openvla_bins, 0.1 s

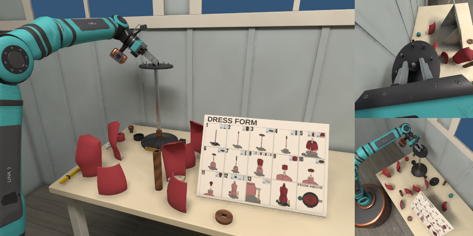R -103 -266 1088, 75 62 24, -1 37 -93, 29. Base. Camera 582, -2 -93 -37

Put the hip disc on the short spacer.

128 141 133 128 128 128 44 128 128 128
